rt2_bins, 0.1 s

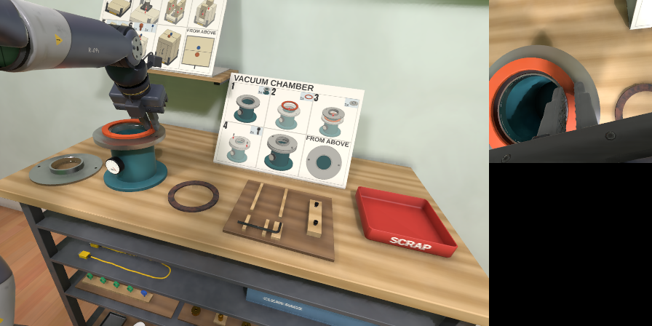R 568 -30 159, 50 -2 -86, -3 -100 1, 13. Base. Camera -45 -267 405, 88 -2 -48, 2 -100 8

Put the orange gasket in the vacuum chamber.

0 128 128 126 128 128 128 255 128 128 128
